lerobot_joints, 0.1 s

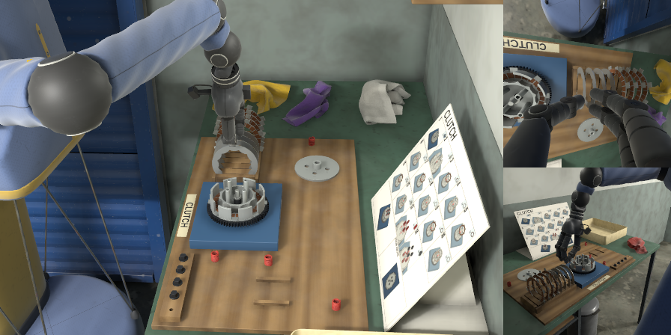R joints 112 32 -98 121 -65 20 84, 611 26 957, -5 31 -95, -18 93 31, 7, tips 0 -16 177, 15 14 178, -15 14 178. Torso joints 550. Base. Camera 1049 -1318 1805, -23 80 -56, 96 26 -3
{"j1.pos": 111.5, "j2.pos": 32.1, "j3.pos": -98.3, "j4.pos": 121.2, "j5.pos": -64.7, "j6.pos": 19.6, "j7.pos": 83.7, "grip.pos": 5, "thumb_x.pos": 0.0, "thumb_y.pos": -15.9, "thumb_z.pos": 176.8, "index_x.pos": 15.2, "index_y.pos": 13.9, "index_z.pos": 178.3, "middle_x.pos": -15.2, "middle_y.pos": 14.0, "middle_z.pos": 178.3, "t1.pos": 550.3, "forward.pos": 0.0, "left.pos": 0.0, "turn_left.pos": 0.0}

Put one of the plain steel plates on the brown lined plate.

{"j1.pos": 111.0, "j2.pos": 32.0, "j3.pos": -98.5, "j4.pos": 121.3, "j5.pos": -64.5, "j6.pos": 18.9, "j7.pos": 83.6, "grip.pos": 5, "thumb_x.pos": 0.0, "thumb_y.pos": -16.0, "thumb_z.pos": 176.4, "index_x.pos": 15.2, "index_y.pos": 13.7, "index_z.pos": 178.4, "middle_x.pos": -15.2, "middle_y.pos": 14.4, "middle_z.pos": 178.1, "t1.pos": 550.2, "forward.pos": 0.0, "left.pos": 0.0, "turn_left.pos": 0.0}
